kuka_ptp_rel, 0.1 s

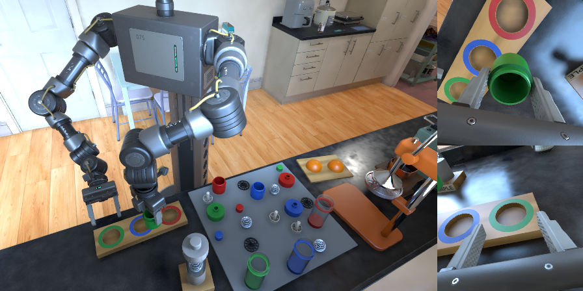R joints 55 22 -112 83 26 -19 -114, 587 11 55, 65 67 -35, 72 -69 0, 73. L joints 89 20 -111 84 -69 2 -47, 559 184 125, -1 0 -100, 36 93 0, 56. Torso joints 933. Base. Camera 945 514 835, -73 -22 -65, -34 94 5

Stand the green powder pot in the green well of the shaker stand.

L: PTP_REL {A1 -0.95, A2 -4.02, A3 -0.20, A4 -5.56, A5 0.03, A6 0.87, A7 0.06}
L: GRIP(50.2)
